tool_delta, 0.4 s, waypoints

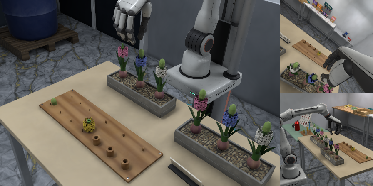R -1 475 1043, 0 100 1, -70 0 -72, 26, tips 21 43 176, 30 90 178, 6 90 178, -18 91 173, -39 94 155. Base. Camera 764, 2 58 81, 100 -3 0

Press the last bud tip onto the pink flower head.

R418620559500500500499t500500500i500500500m500501500r500500500l500500500 B500500500
